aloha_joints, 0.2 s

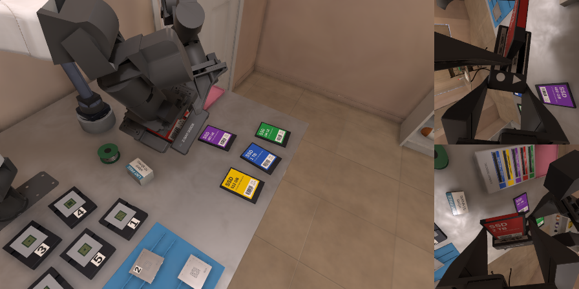R joints 38 5 92 62 68 42, 272 -18 180, 3 50 -87, -1 87 50, 75. L joints 42 -23 131 22 101 89, 320 56 166, 69 -35 -63, -48 44 -76, 59. Camera 560 -291 530, -30 59 -75, 86 51 7
[0.726, -0.406, 2.294, 0.386, 1.766, 1.554, 0.79, 0.665, 0.084, 1.609, 1.084, 1.186, 0.737, 1.00]

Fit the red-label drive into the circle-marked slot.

[0.729, -0.404, 2.299, 0.381, 1.764, 1.555, 0.66, 0.658, 0.084, 1.609, 1.088, 1.183, 0.727, 1.00]
